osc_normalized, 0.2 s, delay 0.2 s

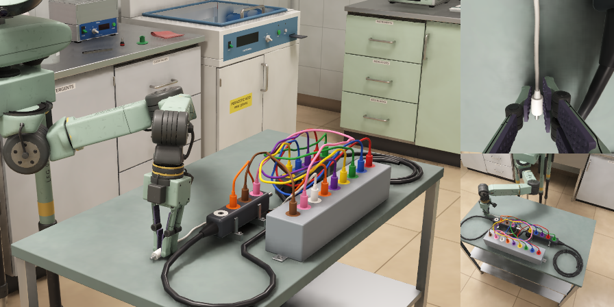R 742 -89 871, 1 -13 -99, 99 12 0, 14. Base. Camera 1684 -1161 1576, -55 76 -33, 81 59 1

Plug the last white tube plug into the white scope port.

[0.007, 0.012, 0.191, 0.089, -0.111, -0.145, 0.99, 0.000, 0.000, 0.000]
